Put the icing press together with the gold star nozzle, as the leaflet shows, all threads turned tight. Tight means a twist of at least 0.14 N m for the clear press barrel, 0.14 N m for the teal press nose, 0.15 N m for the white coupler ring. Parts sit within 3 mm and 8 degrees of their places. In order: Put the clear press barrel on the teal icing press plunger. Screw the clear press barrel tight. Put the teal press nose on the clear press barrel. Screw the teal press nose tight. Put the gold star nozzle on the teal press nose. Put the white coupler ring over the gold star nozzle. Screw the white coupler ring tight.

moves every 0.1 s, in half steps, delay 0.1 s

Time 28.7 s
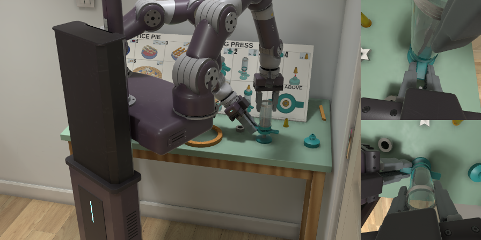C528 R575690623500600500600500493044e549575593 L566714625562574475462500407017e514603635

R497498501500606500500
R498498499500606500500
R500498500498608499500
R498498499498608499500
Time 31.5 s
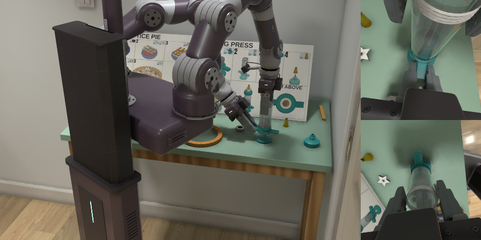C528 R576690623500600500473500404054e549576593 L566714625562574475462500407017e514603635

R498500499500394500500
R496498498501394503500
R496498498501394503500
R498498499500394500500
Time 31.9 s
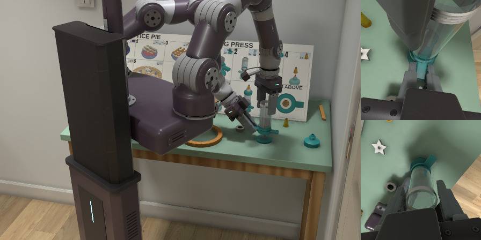C528 R575690623500600500552500414054e549576593 L566714625562574475462500407017e514603635

R498498499500392500500
R497498501500392500500
R497498501502394501500
R498498499502394501500
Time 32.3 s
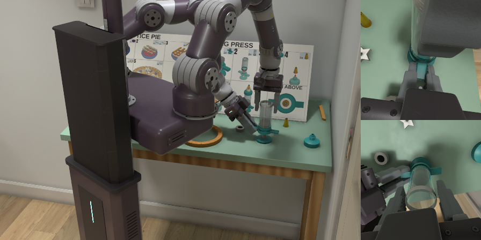C528 R575690623500600500595500470054e549576593 L566714625562574475462500407017e514603635

R498498499500394500500
R498498499500392500500
R498498499502392501500
R498498499502396501500
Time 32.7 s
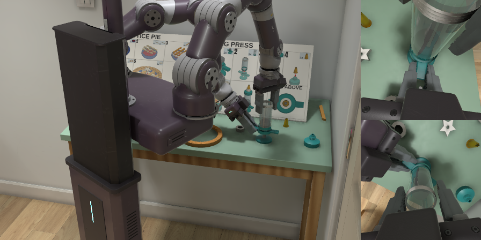C528 R575690623500600500587500549054e549576593 L566714625562574475462500407017e514603635

R498498499501406498500
R497498501501420498487
R497498501500452500500
hold
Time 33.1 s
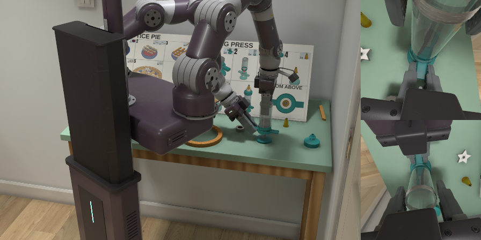C528 R575690623500600500524500597044e549576593 L566714625562574475462500407017e514603635

hold
hold
hold
R498498499500534500500
R498498499500570500500
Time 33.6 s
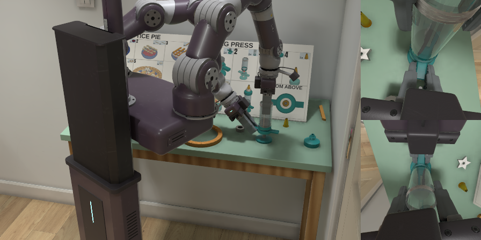C528 R575690623500600500517500599044e549576593 L566714625562574475462500407017e514603635

R498498499500592500500
R497498501500602500500
R497498501498606499500
R497498501498606499500
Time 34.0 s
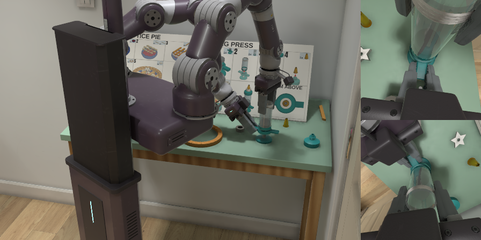C528 R575690623500600500573500568044e549576593 L566714625562574475462500407017e514603635

R498498499500606500500
R498498499500608500500
R498498499498608499500
R497498501498606499500
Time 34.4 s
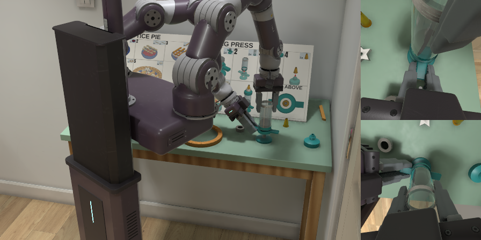C528 R575690623500600500600500493044e549576593 L566714625562574475462500407017e514603635

R497498501500606500500
R498498499500608500500
R498498499500608500500
R498498499498606499500
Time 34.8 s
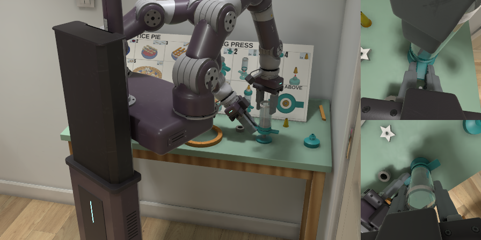C528 R575690623500600500571500430044e549576593 L566714625562574475462500407017e514603635

R498498499498606499500
R497498501500606500500
R498498499500608500500
R498498499498608499500
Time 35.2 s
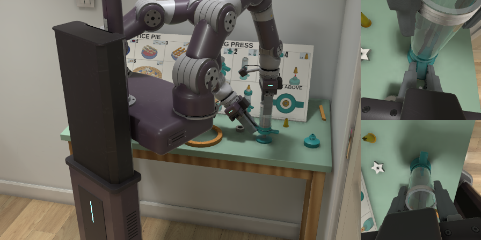C528 R575690623500600500497500400044e549576593 L566714625562574475462500407017e514603635

R498498499498606499500
R498498499499606497500
R498498499499608497500
R498498499500606500500
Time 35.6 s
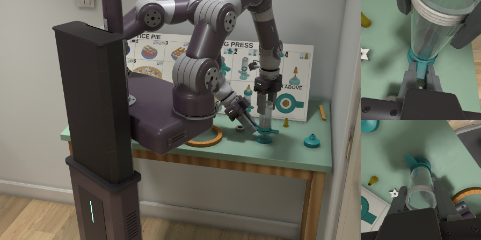C528 R575690623500600500419500442044e549576593 L566714625562574475462500407017e514603635

R498498499500594500500
R497498501498578499510
R497498501498546499500
R498498499500516500500
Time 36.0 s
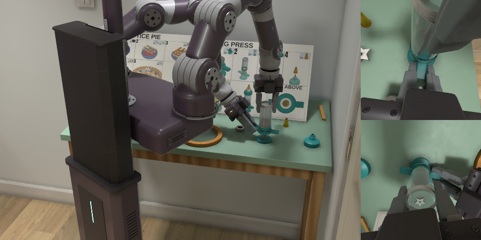C528 R575691623500600500400500510053e549576593 L566714625562574475462500407017e514603635

R498498499
R498498499500494500500
R497498501500464500500
R497498501500432500500
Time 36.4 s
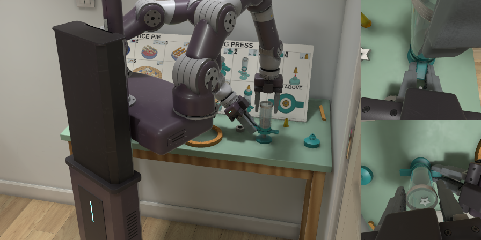C528 R575691623500600500401500516054e549576593 L566714625562574475462500407017e514603635

R498498499502410501500
R498498499502398501500
R498498499500394500500
R498498499500392500500
